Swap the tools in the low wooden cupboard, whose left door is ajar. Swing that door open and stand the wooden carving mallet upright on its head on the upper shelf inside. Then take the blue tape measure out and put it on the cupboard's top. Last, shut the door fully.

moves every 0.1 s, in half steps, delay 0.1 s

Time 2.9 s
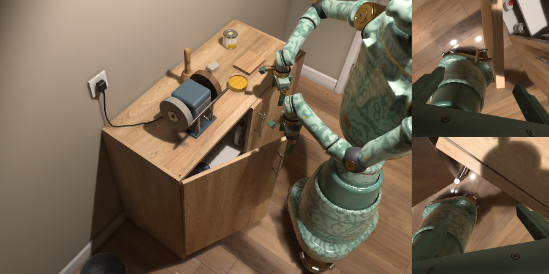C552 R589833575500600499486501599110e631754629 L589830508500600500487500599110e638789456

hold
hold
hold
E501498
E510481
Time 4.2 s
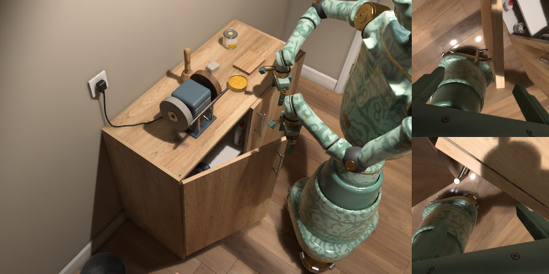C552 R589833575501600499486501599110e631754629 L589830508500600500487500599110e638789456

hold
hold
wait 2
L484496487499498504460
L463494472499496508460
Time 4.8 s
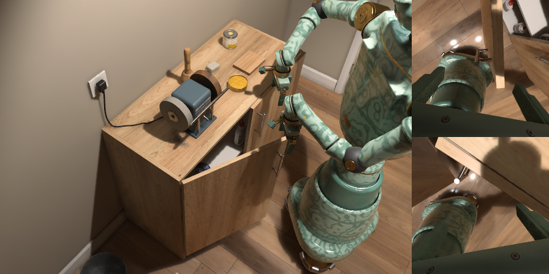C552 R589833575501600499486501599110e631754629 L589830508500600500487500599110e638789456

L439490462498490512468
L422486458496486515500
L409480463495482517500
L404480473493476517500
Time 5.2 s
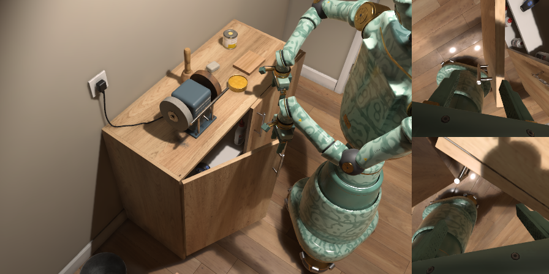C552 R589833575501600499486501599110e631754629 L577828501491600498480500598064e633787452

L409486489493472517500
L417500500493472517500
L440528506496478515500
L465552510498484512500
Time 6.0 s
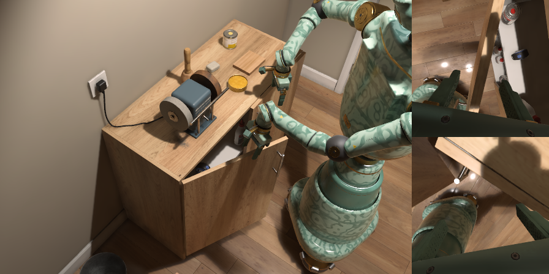C552 R589833575501600499486501599110e631754629 L553838499475596487454500589064e620776458

L511538504502506502500
L509534507502506502500
L509530505502506502500
L507522505502506502500
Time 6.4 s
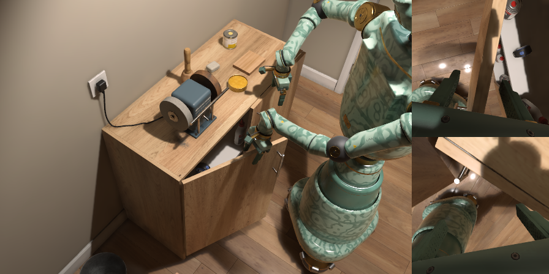C552 R589833575501600499486501599110e631754629 L554847500474596489457498590064e621777459

L504512501
hold
hold
L500500500
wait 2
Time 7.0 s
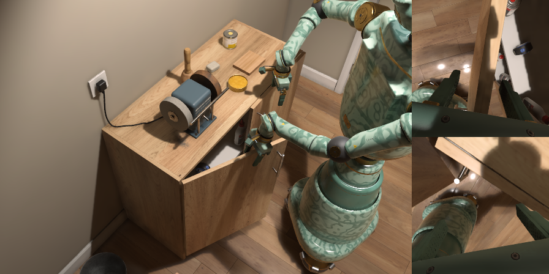C552 R589833575501600499486501599110e631754629 L555850501473596491459497591064e622778459

L502498500500500500461
hold
hold
hold
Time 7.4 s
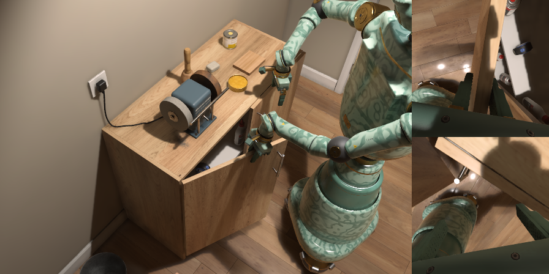C552 R589833575501600499486501599110e631754629 L555850501473596491459497591025e622778459

L502500498
L511500482499508496500
L522500462499516492500
L530500438500522490500
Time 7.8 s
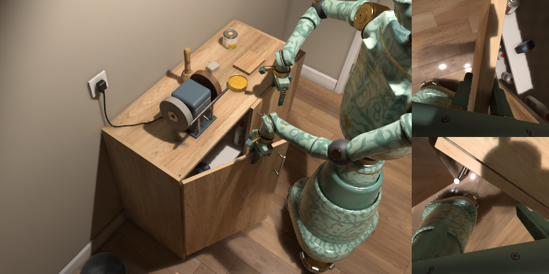C552 R589833575501600499486501599110e631754629 L557850498474596492463498593025e623779457

L535500421500528490500e525524407
L532500412500532490500e522514401
L528502410501534492500
L521500407501532492500
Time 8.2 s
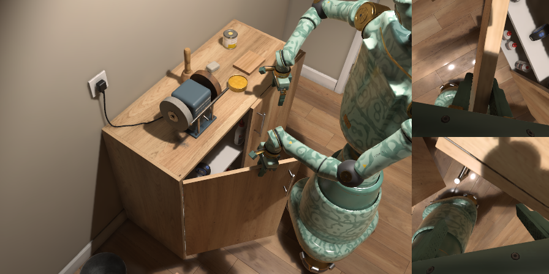C552 R589833575501600499486501599110e631754629 L563850481480598497484500599025e628784438

L515500406501532494500
L509500405501530494500
L503500406499530496500
L494500406500530498500
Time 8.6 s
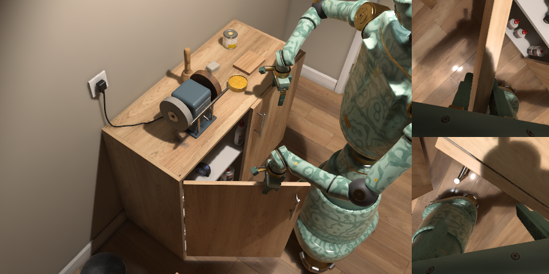C552 R589833575501600499486501599110e631754629 L566850461484599502508500600025e633783420

L489498409500528498500
L485498407500528498500
L479500410500526500500
L474500419498524502500
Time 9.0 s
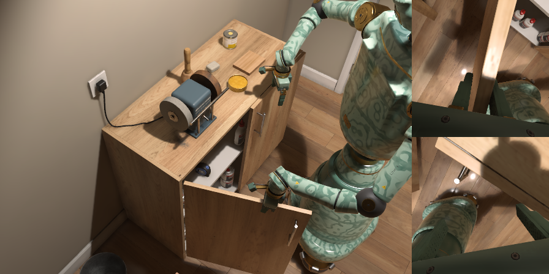C552 R589833575501600499486501599110e631754629 L563850440486599505530500596025e635778408

L476498431498520502500
L479498449499516504500
L484498462499512504500
L485500472498508502500
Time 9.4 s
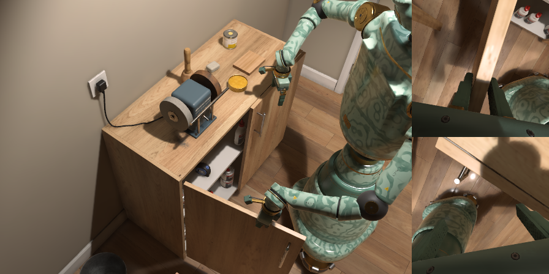C552 R589833575501600499486501599110e631754629 L558850427484599506543501590025e633774403

L486498474498508502500
L486498478499508504500
L488500480
L494500487500502502500
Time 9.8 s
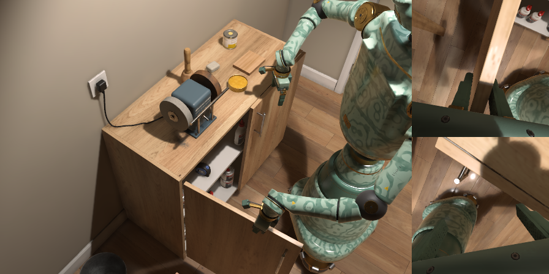C552 R589833575501600499486501599110e631754629 L555850421482598506548503588025e632773403

hold
hold
hold
hold
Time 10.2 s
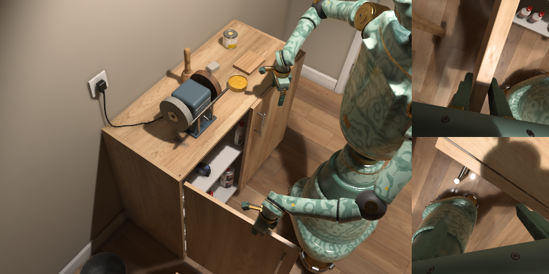C552 R589833575501600499486501599110e631754629 L555850420482598507548503587025e632772403

R476494504499502508460 L500500500500500500525
R449488511501504516500 L500496500
R426482516500506524500 L498478502502504500500
R408476519499506533500 L498456502504506501500
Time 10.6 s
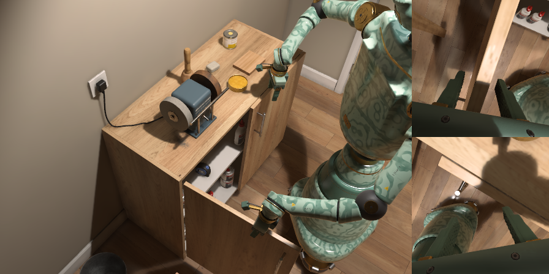C552 R582831576493600499489500599070e631754629 L555849420482598507549503587050e632772403

R398468523500508536500 L498432502505506503500
R398464523500508538500 L499416504507508503500
R399462525500508538500 L498404500507506503500
R399460527500508538500 L497400496505504503500e504460461
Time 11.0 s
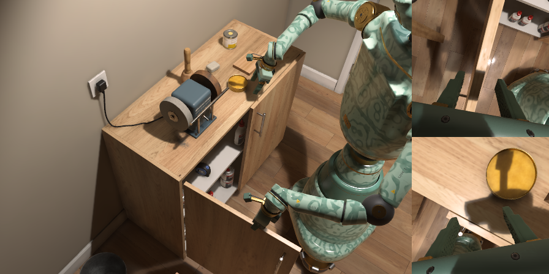C552 R560825581466594501495498600070e629753629 L554834421480597512553500584050e634768396

R399456527500508538500 L496400490505504505500e504456461
R401454527500508538500 L495400485503502506500
R403452526500508538500 L496400478503500506500
R405450526502508538500 L498402476503500506500
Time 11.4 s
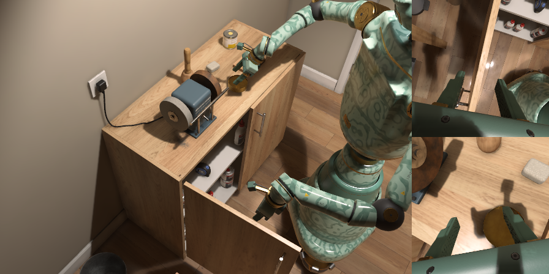C552 R538816587442581504502497600070e627754627 L553812418476596514555501584050e635760388

R407446528502510538500 L498402474501502506500
R411444527500510538500 L500402474499502506500
R416440528502512538500 L501402471501500508500
R421440527502512536500 L503404471501498508500
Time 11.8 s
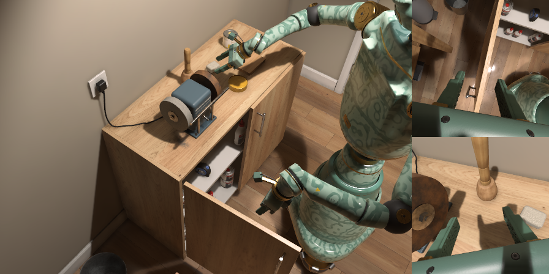C552 R518804594422562510510498599070e624758623 L553790412472595515555504583050e637750381

R431446524501510530500 L503408471499498508500
R444454519502508526500 L506416475499500508500
R460464513501506520500 L507430479499500506500
R475476508502504514500 L505442483501500506500
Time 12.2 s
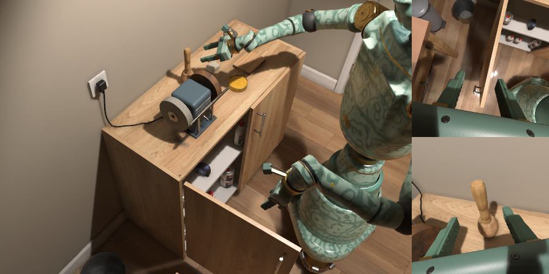C552 R503794598412545516518499598070e619762618 L554771406465593515554507584050e639741376

R489486506 L502460489501498504500
L503476493
hold
hold
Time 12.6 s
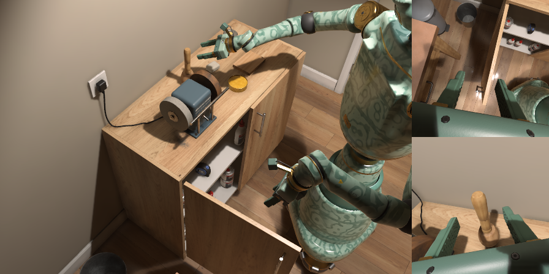C552 R501791599410541518519499598070e618763616 L555763404463592514553508584050e640737375

L500500500
hold
R498500500
R484506503498502502500
R469514507e474502480
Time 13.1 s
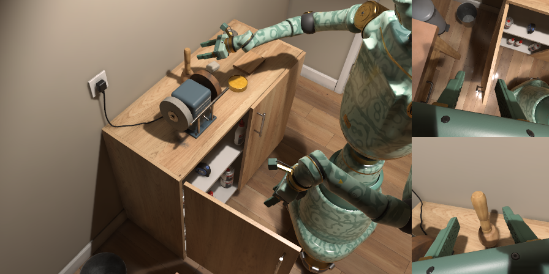C552 R500792600410541518519499598070e618763616 L555763404463592514554508584050e640737375

R457518509500502502500
R453518510
R457516509
R465514508
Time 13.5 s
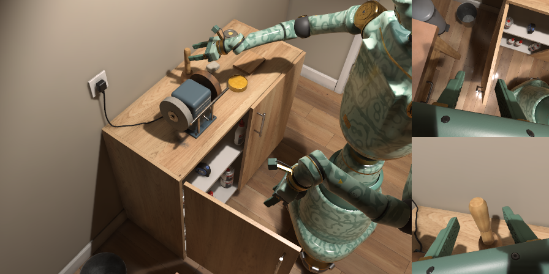C552 R491796601410539519520500598070e611764609 L554763404463592514554508584050e640737375

R473512507
R477510506
R479508506
R481508505
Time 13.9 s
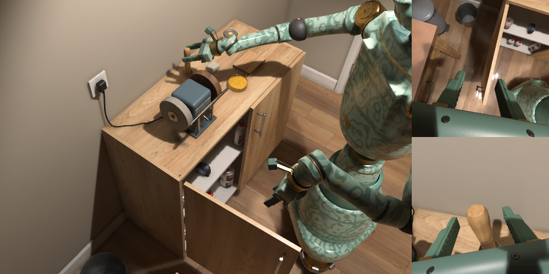C552 R484799603410539519520500598070e605763603 L555763404463592514554508584050e640737375

R484506503
R488504502
hold
hold
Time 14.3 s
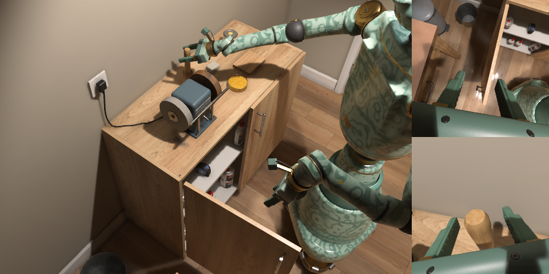C552 R481800603410539519520500598070e601762599 L555763404463592514554508584050e640737375

hold
R500498502500500500460
R500498502500500500460
R502498500500500500460
R502500500500500500470
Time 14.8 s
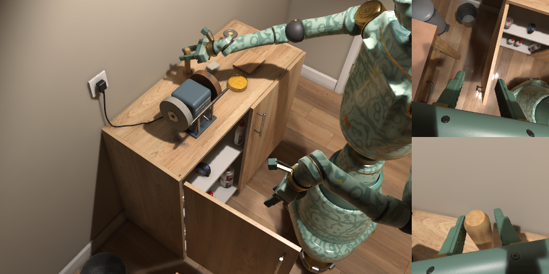C552 R481800603410539519520500598030e601762599 L555763404463592514554508584050e640737375

R500496502
R500484502
R500470500
R502462498
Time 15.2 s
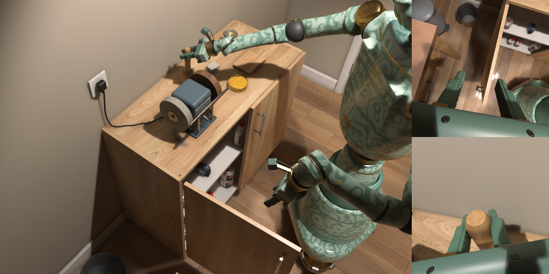C552 R481799604410539519520500598027e601761600 L554763404463592514554508584050e640737375

R502460500
R502466502500502502500
R500476500
R500488500
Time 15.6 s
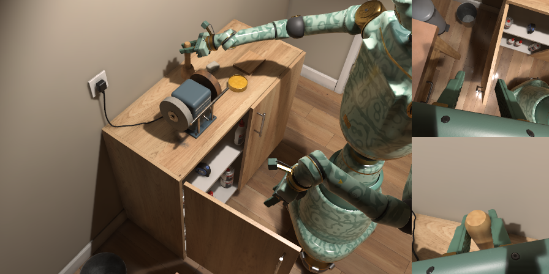C552 R481791604410539519521500598027e602759603 L555763404463592514554508584050e640737375

hold
R502498500
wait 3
R502496500
hold
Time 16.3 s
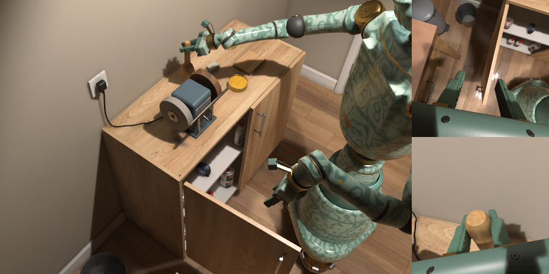C552 R481790604410539520521500598027e602759603 L555763404463592514554508584050e640737375

hold
hold
R500478490
R498454478500504502500e494488503
R495430468501506504500
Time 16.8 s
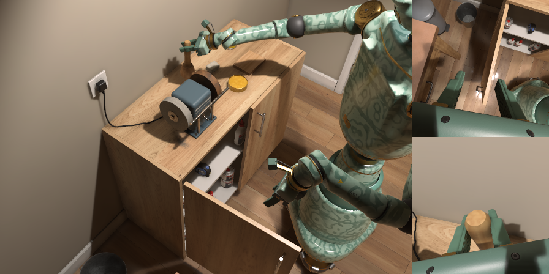C552 R481789603410539519521500598027e602759603 L554763404463592514554508584050e640737375

R493414459501504504500
R498404452501504504500
R504402449501506504500
R509404442501504504500
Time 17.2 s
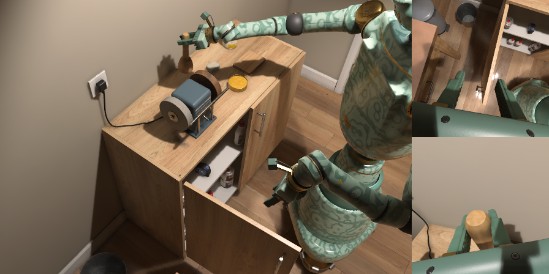C552 R480771594410537523525499597027e599755602 L554763404463592514554508584050e640737375

R514408437501504504500e481486481
R523418431
R532430422
R540442414498500502500
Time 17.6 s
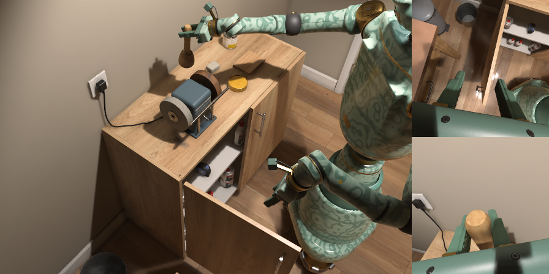C552 R483752581410536526528499596027e594753598 L554763404463592514554508584050e640737375

R548458411
R554478408e493520459
R558492407498500500500
R562506409498498500500
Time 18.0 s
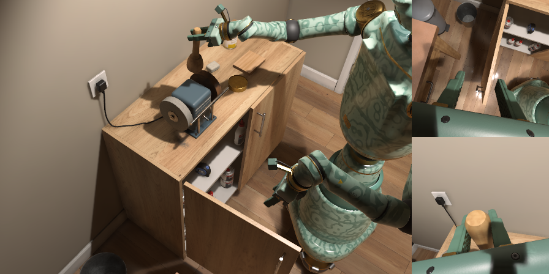C552 R493743562410535526527500596027e592756589 L555763404463592514554508584050e640737375

R564516410
R567524416500498498500e514540449
R569530417498498498500e518540450
R570538421498498498500e524544449
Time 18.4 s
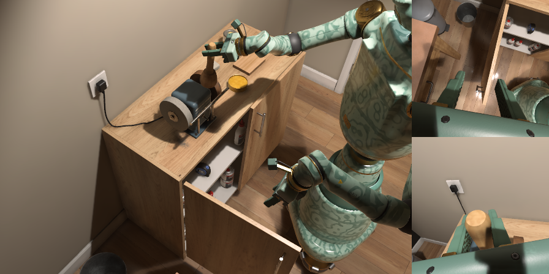C552 R507745543410536524526500597027e594764578 L554763404463592514554508584050e640737375

R571542425e530546448
R571544429498498498500e534544448
R570542434497498496500e536540451
R562536445497500496500e532532458
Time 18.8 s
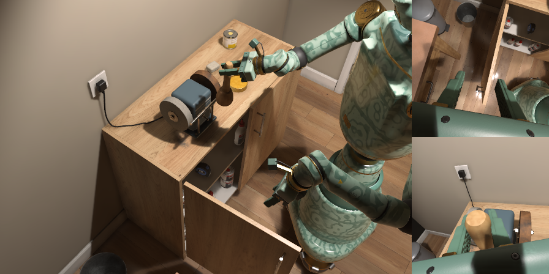C552 R522754527410537523525501597027e600774568 L554763404463592514554508584050e640737375

R550528457498500498500e527526467
R534520472498500498500
R520512485
R509504492
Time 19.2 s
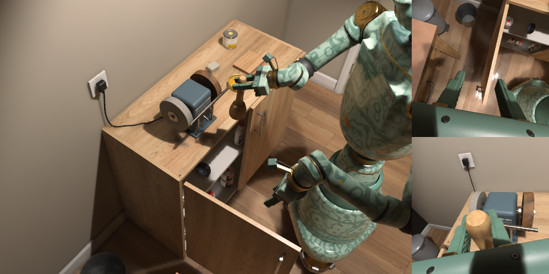C552 R533760517411539522525502597027e606780560 L555763404463592514554508584050e640737375

R504500497
hold
hold
R502500500 L502502500
R500508500e498508502 L502508500e502508498
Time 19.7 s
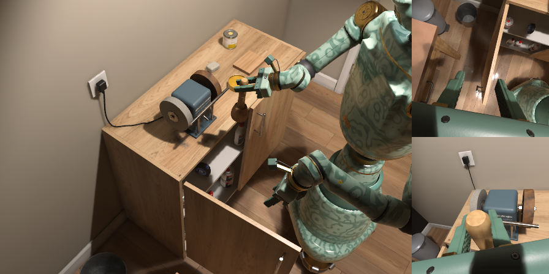C552 R534761516411539522525502597027e607780559 L555763404463592514554508584050e640737375

R500518500e498518500 L500516500e500516498
R500526500e498530498 L498526500e499522496
R500532500e498538498 L500534500e499528494
R500540500e498544498 L502540502e501536494
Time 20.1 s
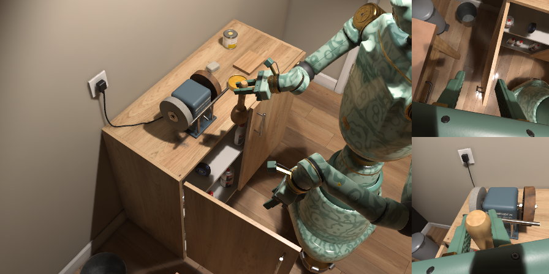C552 R534765516411540522525502597027e606784559 L554767404463592514553508584050e640740374

R500546500500500498500e498546500 L500546502e501538494
R502548502e498548502 L500548500e501540494
R502542502e498548500 L500542500e499538494
R500538500e497548496 L500538500e497536494
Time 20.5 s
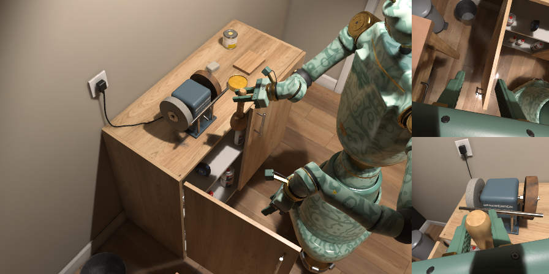C552 R534775516411540522525502597027e606794560 L554778404463592514553508584050e640749373

R500536500e495546497 L500536500e497536494
R502538500e496546499 L502540500e499538494
R502538500e495546497 L502538502e499536494
R500540500e495548497 L502540502e497538494
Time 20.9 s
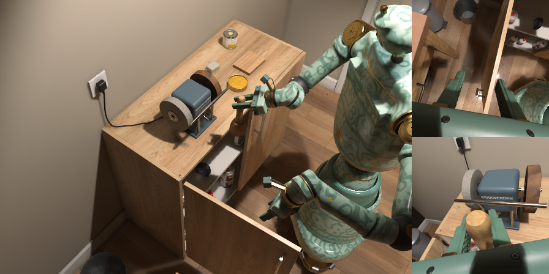C552 R534784516411540522525502597027e605804559 L554787404463592514553508584050e640757372

R500542500e495548497 L500542500e497540494
R500540500e495548497 L500542500e497538494
R502534500e495546495 L500536500e497536492
R502538502e495548497 L502538502e497536494
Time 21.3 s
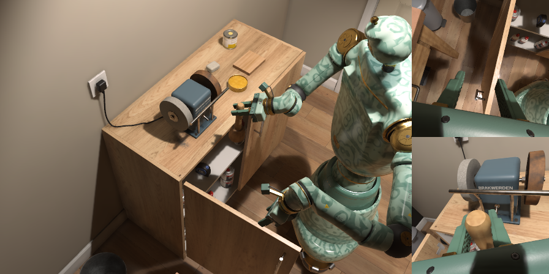C552 R534794516411540522525502597027e604815558 L554796404463592514553508584050e639766370

R502540502e495548497 L502540502e497538492
R500538500e495548495 L500538500e497538492
R500536500e495548493 L500538500e495536495
R502540500500500500500e495548495 L502542500e497538492
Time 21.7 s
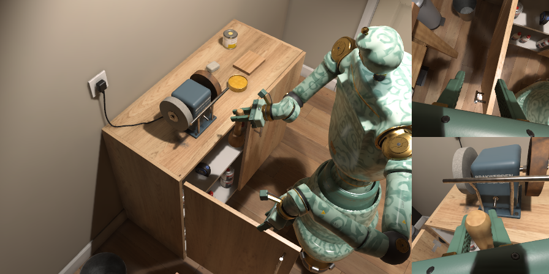C552 R534803516411540522525502597027e603825557 L554805404463592514554508584050e639774369

R502538500e495548495 L502538500e497538492
R500536500e495546495 L500536500e495536493
R500538502e495546495 L500538500e497534492
R502536502e495548495 L502538500e497534492
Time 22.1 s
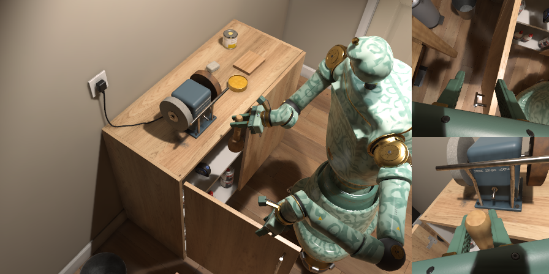C552 R534812516411541522525502597027e602836556 L554814404463592514553508584050e638782367

R502536500e493548493 L502538502e497536492
R502540500e495548495 L502540502e497538492
R502538500e495548495 L502538500e497536494
R502536500e495546493 L502536502e497534494
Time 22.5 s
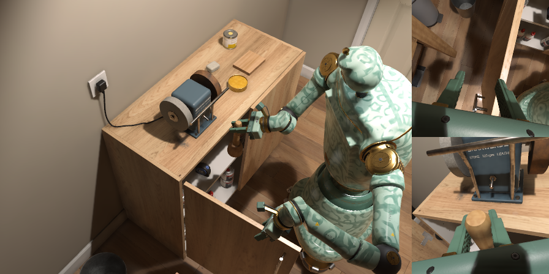C552 R534820516411541522525502597027e601846555 L554823404463592514553508584050e638790365

R502534500e495546493 L502536502e497532494
R502530500e492546491 L502532500e497530494
R502522500500500502500e489544486 L502522500e497530492
R502514502e492532489 L502512500e497520494
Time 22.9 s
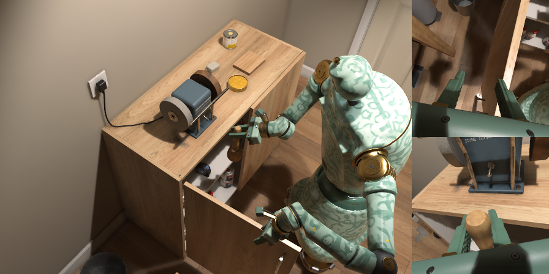C552 R534828516411541521524502597027e600856553 L554831404463592514553508584050e638797364

Le500508498
hold
hold
hold
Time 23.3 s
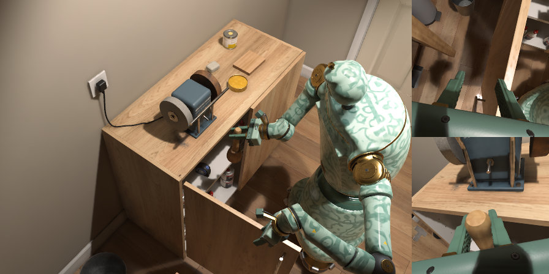C552 R534830516411540522524502597027e598860552 L555832404463592514553508584050e637800363

R500500500
R502498500
R507506503500504500500
R512522510500512500500
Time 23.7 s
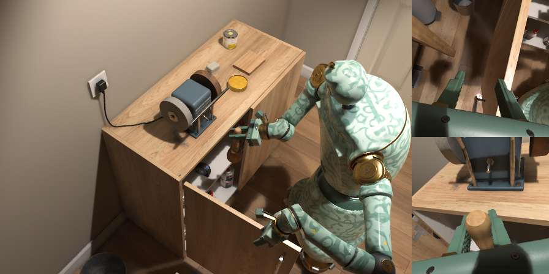C552 R534830516411540522524502597027e599860552 L555832404463592514553508584050e637800363

R517538517500522500500
R522552523500528498500
R523558527500532498500
R519562531500536498500e537514490
